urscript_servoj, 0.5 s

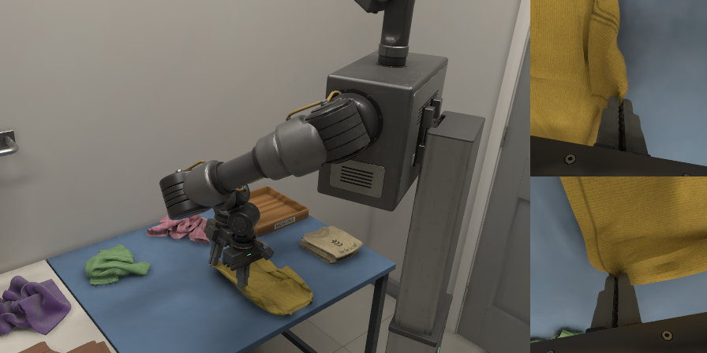R joints 45 4 -72 58 -53 -33 50, 509 25 847, 11 29 -95, -93 37 0, 2. L joints 60 12 -108 95 -67 -31 149, 365 93 864, 0 0 -100, 37 93 0, 3. Torso joints 944. Base. Camera -244 1152 1755, 42 -81 -41, -88 -48 4
servoj([0.7904, 0.0627, -1.2536, 1.0181, -0.9330, -0.5791, 0.8677]) # right
rq_move(250) # right
servoj([1.0404, 0.2173, -1.8844, 1.6494, -1.1761, -0.5454, 2.5989]) # left
rq_move(247) # left
set_torso([0.944])
set_base([0.000, 0.000, 0.0000])

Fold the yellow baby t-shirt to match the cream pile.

servoj([0.7441, 0.1800, -1.2309, 1.1947, -0.8882, -0.5696, 0.8659]) # right
rq_move(252) # right
servoj([1.0389, 0.1612, -1.8706, 1.6553, -1.2269, -0.5520, 2.6720]) # left
rq_move(253) # left
set_base([0.000, 0.000, -0.0001])
